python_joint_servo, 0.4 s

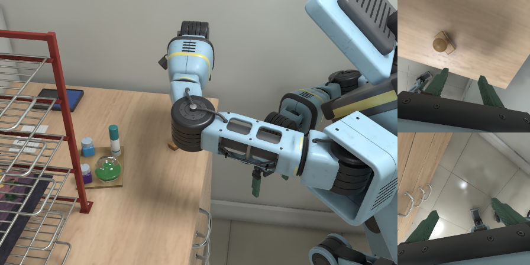R joints 112 -12 -91 88 -111 93 -80, 399 154 527, 0 0 -100, 0 -100 0, 110. L joints 138 40 -81 83 92 -102 95, 638 259 733, 0 0 -100, 78 -63 0, 62. Torso joints 124. Camera -257 936 1492, 62 -48 -62, -60 -80 1
right.servo_j([1.958, -0.210, -1.592, 1.534, -1.941, 1.615, -1.402])
right.gripper.move(0.110)
left.servo_j([2.409, 0.698, -1.414, 1.445, 1.605, -1.782, 1.650])
left.gripper.move(0.062)
torso.move(0.124)

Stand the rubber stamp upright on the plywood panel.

right.servo_j([1.958, -0.210, -1.592, 1.533, -1.941, 1.615, -1.402])
left.servo_j([2.412, 0.734, -1.417, 1.509, 1.577, -1.776, 1.648])
